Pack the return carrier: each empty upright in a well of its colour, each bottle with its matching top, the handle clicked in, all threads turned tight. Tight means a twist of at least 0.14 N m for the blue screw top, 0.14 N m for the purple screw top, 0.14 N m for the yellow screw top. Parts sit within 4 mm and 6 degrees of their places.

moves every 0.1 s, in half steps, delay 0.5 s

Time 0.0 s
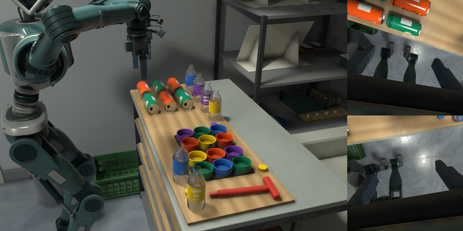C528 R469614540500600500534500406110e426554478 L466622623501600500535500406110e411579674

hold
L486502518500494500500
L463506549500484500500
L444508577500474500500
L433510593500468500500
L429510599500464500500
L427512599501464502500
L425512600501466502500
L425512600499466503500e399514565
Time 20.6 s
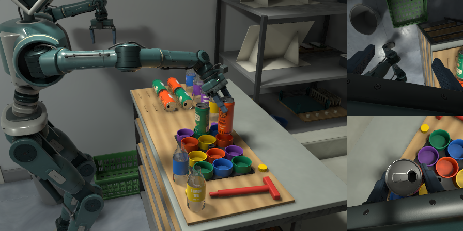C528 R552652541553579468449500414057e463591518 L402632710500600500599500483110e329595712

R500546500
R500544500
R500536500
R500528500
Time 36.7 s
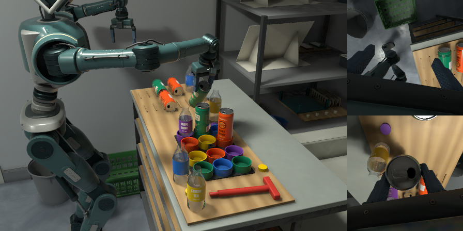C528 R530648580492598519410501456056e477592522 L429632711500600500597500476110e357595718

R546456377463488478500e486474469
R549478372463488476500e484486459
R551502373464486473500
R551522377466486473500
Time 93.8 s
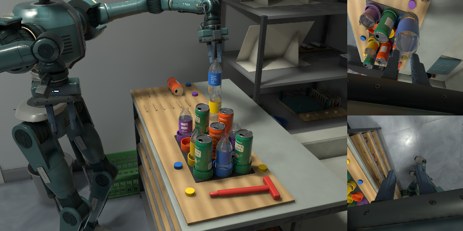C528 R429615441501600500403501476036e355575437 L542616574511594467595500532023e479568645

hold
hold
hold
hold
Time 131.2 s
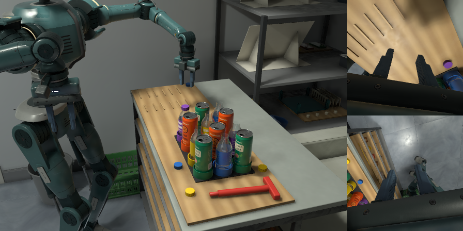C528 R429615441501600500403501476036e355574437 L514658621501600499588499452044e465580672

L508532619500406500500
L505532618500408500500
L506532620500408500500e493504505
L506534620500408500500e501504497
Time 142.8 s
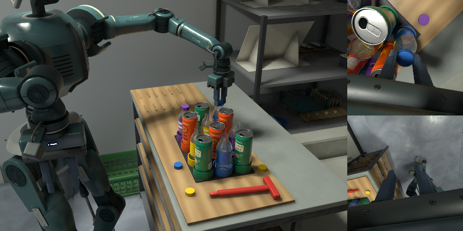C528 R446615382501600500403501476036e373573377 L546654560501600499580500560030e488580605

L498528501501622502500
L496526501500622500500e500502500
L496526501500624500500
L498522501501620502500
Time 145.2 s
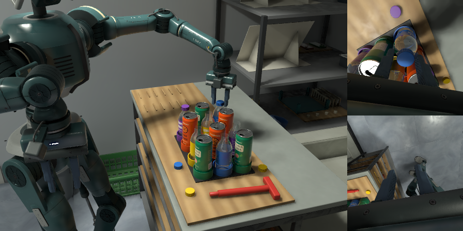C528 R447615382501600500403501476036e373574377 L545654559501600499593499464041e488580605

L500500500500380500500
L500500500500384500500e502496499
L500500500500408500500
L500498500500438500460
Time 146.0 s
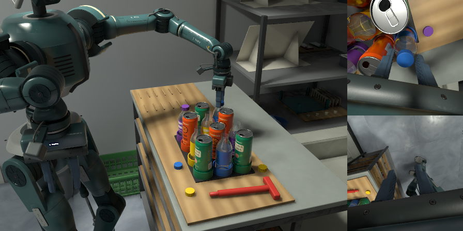C528 R447615382501600500403501476036e373574377 L545654560501600499522501597041e488580605

L498510501500522500500
L499518503500548500500
L497522503500578500500
L497526503503598501500
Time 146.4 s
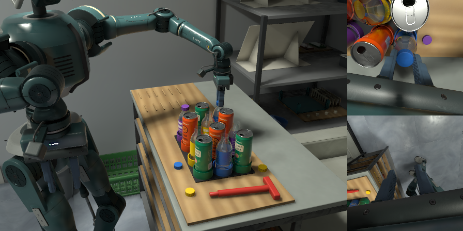C528 R447615382501600500403501476036e373574377 L545654559501600499493501600030e488580605

L497530503503610501500e501506497
L497532503501614502500e501506497
L497532503501614502500e501508497
L495532504503614501500
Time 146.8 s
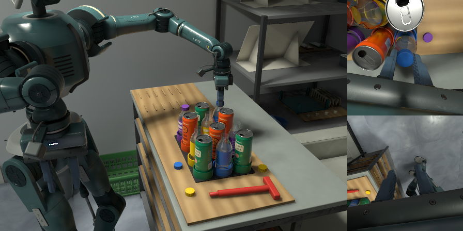C528 R447615382501600500403501476036e373574377 L546654559501600499509501600030e488580605

L495532504503614501500
L495532504501614502500
L495532504501614504500
L495532504503614503500
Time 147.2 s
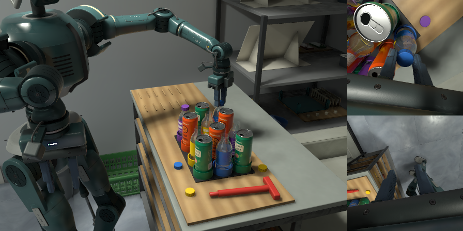C528 R446615382501600500403501476036e373573377 L546654560502600499573500568030e488580605

L495532504503616501500
L493532505501614502500e500506500
L493532505501614502500e500504500
L493532505503612503500
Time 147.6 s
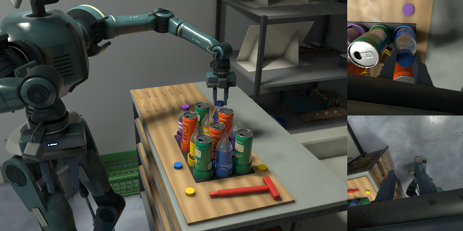C528 R446615382501600500403501476036e373573377 L546654559502600499600498494030e488580605

L493532505503602503500
L494532507503588503500
L497532508501574502500
L497532508501562502500
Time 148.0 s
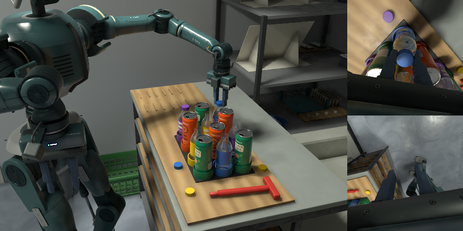C528 R446615382501600500403501476036e373573377 L546654559502600499565498424030e488581605

L497532508503538501500
hold
hold
L498518505
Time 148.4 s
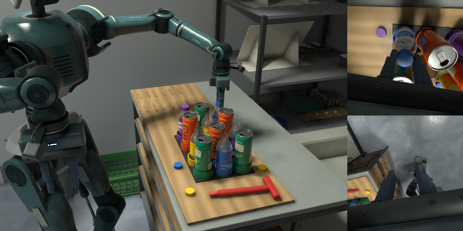C528 R446615381501600500403501476036e373573377 L545654559502600499501499400030e488581605

L499506503503504503511
L499502503
L501502502500502500500
L500498500
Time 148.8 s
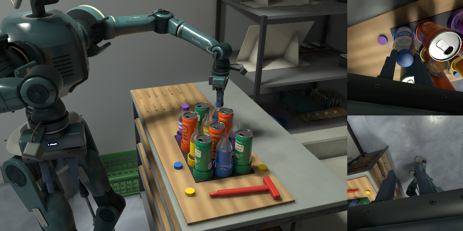C528 R446615381501600500403501476036e373573377 L545654559502600499474499403030e488581605

L500494500500498500500
L500472504500484500500
L499448509500466500503
L498450516500442500500
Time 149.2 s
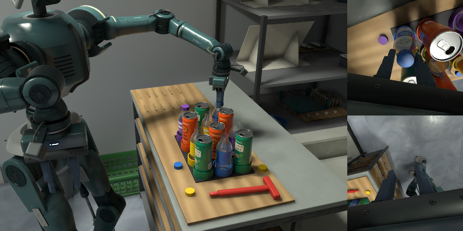C528 R447615382501600500403501476036e373574377 L545655560500600500473500404041e488581605

L497472520500422500500e490484513
L499490524500410500500e492490512
L499498526500408500500e492496512
L497502525500408500500e490496513
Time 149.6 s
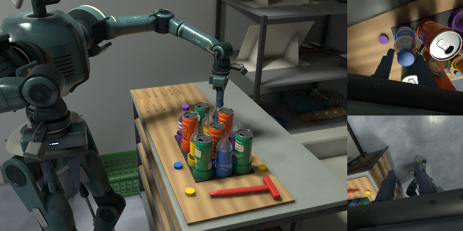C528 R447615382501600500403501476036e373573377 L545652560500600499476500403041e488580606

L497504525500406500500e492500512
L497514525500406500500e492508512
L498532527500406500500e493512509
L498566527500406500500e497518503
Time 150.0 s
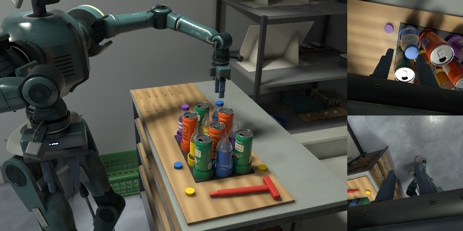C528 R447615382501600500403501476036e373573377 L545645564501600499527499404044e485577609

L499594524500406500500
L496612523500408500500
L498612522500410500500
L498596522500422500500
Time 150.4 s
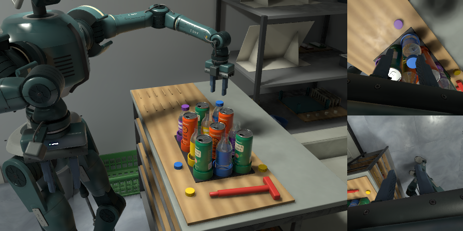C528 R447615382501600500403501476036e373574377 L544646569501600500581499442044e483577611

L498574516500440500500
L499542509501466497500
hold
hold
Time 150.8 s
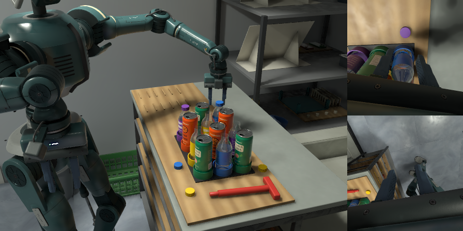C528 R447615382501600500403501476036e373574377 L544664574500600499600500505044e483583611

hold
L499524503498500501500
L497548503
L496554501
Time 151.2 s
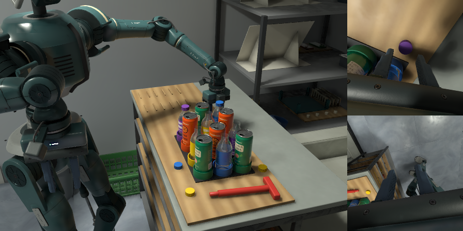C528 R447615382501600500403501476036e373574377 L544680578500600500588500547044e485589608

L500540500500500500496
L500520500
L500506500500500500496
L500500500500500500496
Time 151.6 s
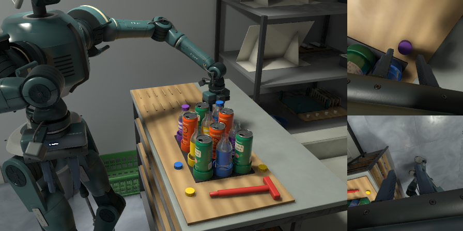C528 R447615382501600500403501476036e373574377 L544681578501600499588500548044e485590608

hold
L500500500500500500496
hold
L500500500500500500496
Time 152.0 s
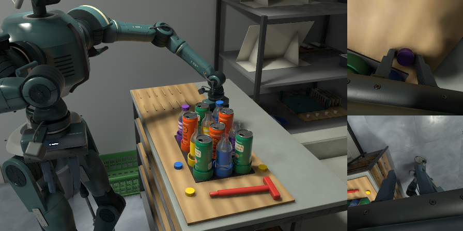C528 R447615382501600500403501476036e373574377 L543690578500600499588500548040e486595605

hold
L500500500500500500496
hold
L500500500500500500496
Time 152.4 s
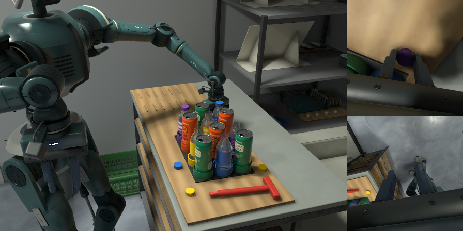C528 R447615382501600500403501476036e373574377 L543690578500600499588500548032e486595605

L500494500
L501458497502498499500
L503414492502492499500
L504382488500486500500e489442528
L503370486500482500500e487442527
L504368481501478502500e488448520
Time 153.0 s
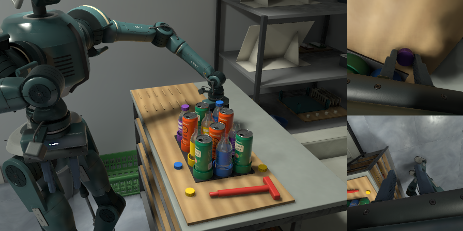C528 R447615382501600500403501476036e373574377 L543690578500600499588500548030e486595605

L505372474501472502500e495458510
L508398460499456503500e507466491
L511428446500440500500e520474475
L515462430500424500500e530486461
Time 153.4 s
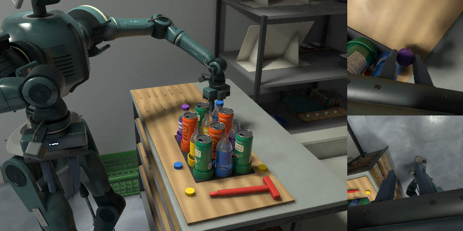C528 R447615382501600500403501476036e373573377 L544671576501600499584499554030e484587610

L516484421500412500500e534490450
L517496416500406500500
L517498416500406500500
L517498416500406500500
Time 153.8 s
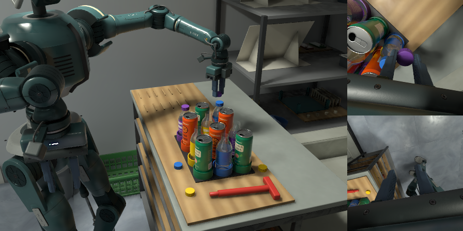C528 R447615382501600500403501476036e373574377 L545647570500600499567500574030e483578612

L517498416500404500500
L516496414500404500500
L517496416500406500500
L517496416499406498500
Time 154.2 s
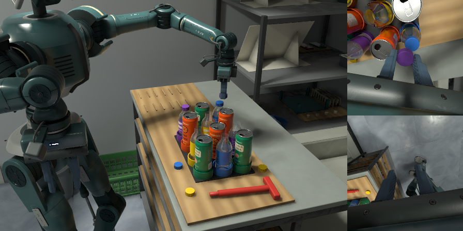C528 R447615382501600500403501476036e373574377 L548643553500600500511500599030e490575602

L517498418499408498500
L514498430500420500500
L511498446500438500500
L507498469500464500500
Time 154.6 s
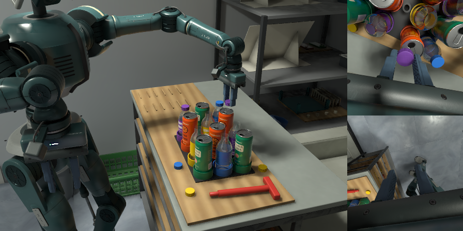C528 R447615382501600500403501476036e373574377 L552643536500600499446500584030e496575588

hold
hold
hold
L501522502
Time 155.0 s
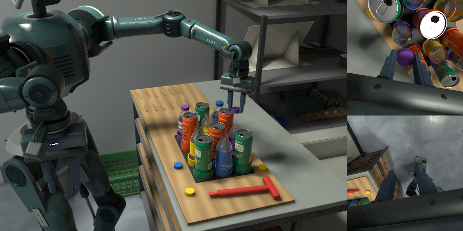C528 R447615382501600500403501476036e373574377 L555642520500600499408500538030e500576572

L501542502
L500548500
L500536500e499510496
L500528500499498498500
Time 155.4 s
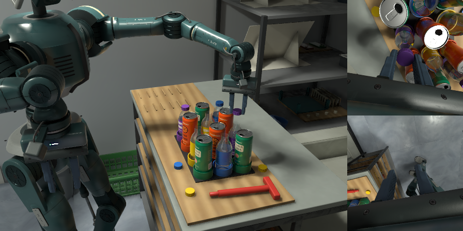C528 R447615382501600500403501476036e373574377 L555642518500600499404500529030e501576568

L500524500
L500518500500500500500
hold
hold
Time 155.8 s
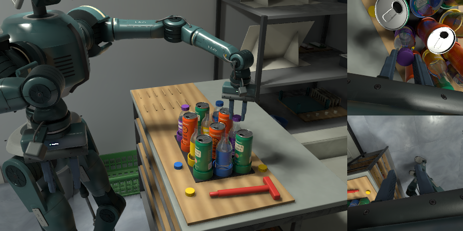C528 R447615382501600500403501476036e373574377 L556650518500600499404500529030e501580567

hold
L499512503500526500490
L500518504500556500500
L500522504500586500500
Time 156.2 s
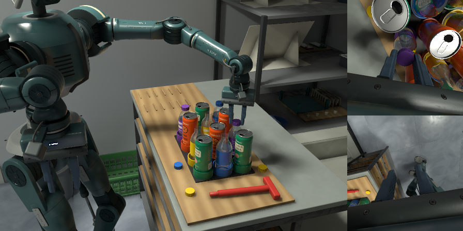C528 R447615382501600500403501476036e373573377 L556653518501600499404501528030e501581567

L500526504503604501500
L500526504503612501500
L500526504503614501500
L500526504500614500500
L500526504500614500500
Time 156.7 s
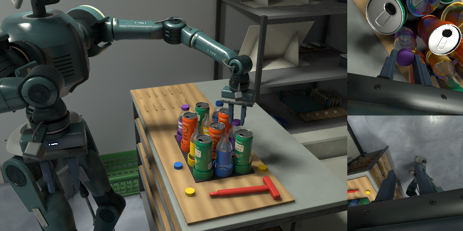C528 R447615382501600500403501476036e373573377 L555653518501600499411501545030e501581567

L501526504502614499500
L501526504503616501500
L500526504503614501500
L500526504502614499500
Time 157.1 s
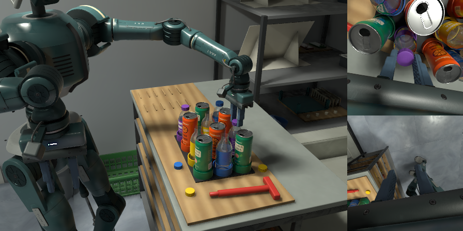C528 R446615382501600500403501476036e373573377 L556653518501600499466501594030e501583567

L500526504500614500500
L501526504503616501500
L501526504503614501500
L501526504502614499500
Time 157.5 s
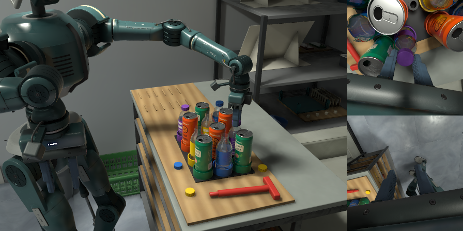C528 R446615382501600500403501476036e373574377 L556653518501600499545501589030e500584567

L500526504500614500500
L500526504502614499500
L501526504502614499500e498504501
L501526504502616499500
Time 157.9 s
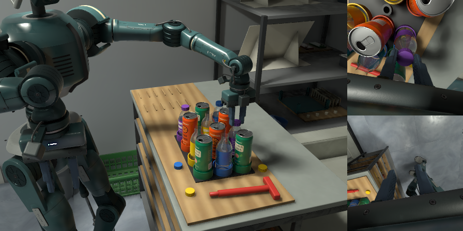C528 R446615382501600500403501476036e373574377 L556653517500600499596500529030e500584567

L501526504500614500500
L500526504500614500500
L500524504500614500500
L501522502502612499500
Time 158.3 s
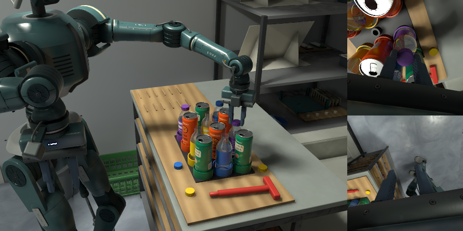C528 R446615382501600500403501476036e373574377 L555653518501600499587499451030e500585567

L501514502503592501500
L500508500501568502511
L500506500500538500500
hold
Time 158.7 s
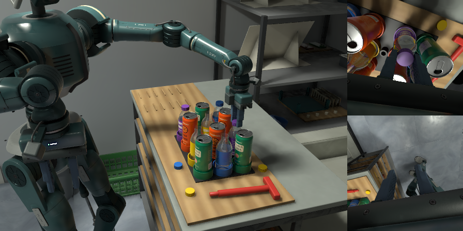C528 R446615382501600500403501476036e373574377 L555654518501600499525499403030e500585567

hold
L500498500500496500500
L500500500500468500500
L500500500500434500500
